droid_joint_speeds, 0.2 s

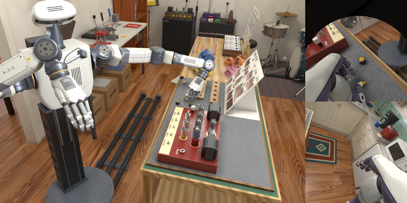R joints 107 45 -72 110 78 -98 62, 524 -167 336, 0 0 -100, 100 0 0, 96, tips 15 -12 123, 21 106 124, 4 106 125, -13 107 122, -28 104 102. L joints 52 75 -56 42 118 -109 -96, 363 623 42, -33 -12 -94, -33 94 0, 12, tips 18 -28 106, 17 -66 107, 7 -44 74, -10 -40 66, -21 -39 60. Torso joints 700. Base. Camera 1146 -461 788, -61 61 -51, 70 71 2

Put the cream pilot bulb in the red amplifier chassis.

[0.00, 0.00, 0.00, 0.00, 0.00, 0.00, 0.00, 0.00, 0.000, 0.000, 0.000, 0.000, 0.000, 0.000, 0.000, 0.000, 0.000, 0.000, 0.000, 0.000, 0.000, 0.000, 0.000, -0.06, -0.01, -0.01, 0.02, -0.02, 0.04, -0.08, 0.88, 0.000, 0.000, 0.000, 0.000, 0.000, 0.000, 0.000, 0.000, 0.000, 0.000, 0.000, 0.000, 0.000, 0.000, 0.000, 0.000, 0.000, 0.000, 0.00]
